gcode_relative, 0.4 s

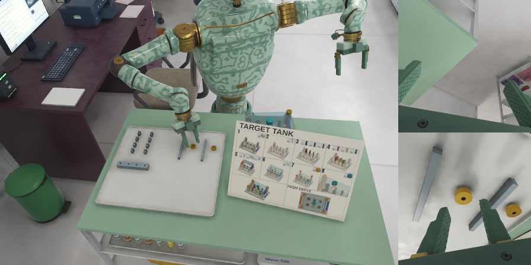R 423 -334 42, 37 8 -93, -21 98 0, 40. L 428 378 232, 38 0 -92, 0 100 0, 110. Base. Camera 1312 -477 1056, -67 13 -73, 28 96 -8

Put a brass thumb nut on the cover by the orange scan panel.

T1 G91 G1 X0.2 Y0.0 Z-18.4 A-0.1 B0.1 C0.5 S39.6
